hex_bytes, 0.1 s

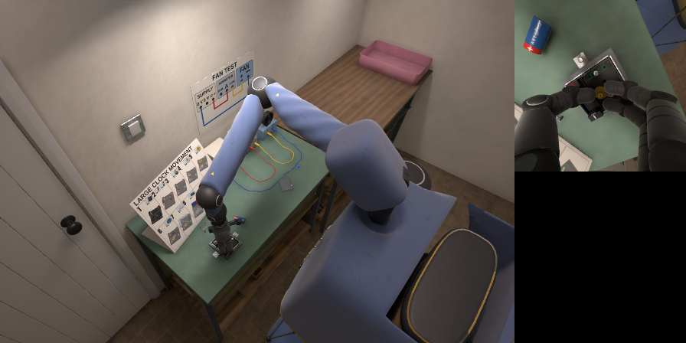R -142 1200 637, 4 100 7, 22 6 -97, 11, tips 0 -18 159, 15 15 160, -15 15 159. Base. Camera 1233, 0 76 65, 100 1 0

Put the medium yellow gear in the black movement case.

800800800800800800FFF800800800800800800800800800800800800
